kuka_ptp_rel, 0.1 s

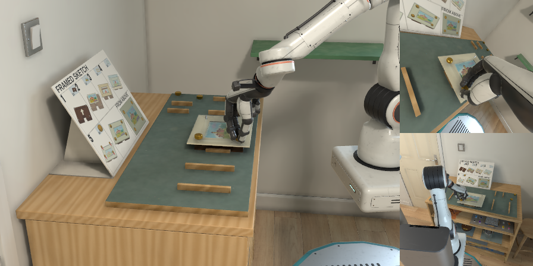R joints -14 -4 127 -64 69 88, 503 -22 73, 1 -1 -100, 39 -92 1, 10, tips 23 53 175, 34 79 177, 8 90 178, -14 61 80, -31 59 73. Torso joints 380. Base. Camera 709 1332 664, -6 -92 -39, -100 7 -1

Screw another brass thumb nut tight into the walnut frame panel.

PTP_REL {A1 -0.26, A2 1.60, A3 -1.76, A4 0.03, A5 3.44, A6 1.74}
GRIP(0.0)
SET_thumb({thumb_x -1.0, thumb_y -1.0, thumb_z 1.1})
SET_middle({middle_x 0.2, middle_y -1.2, middle_z -0.8})
SET_base({forward 0.3, left -0.2, turn_left -0.03})
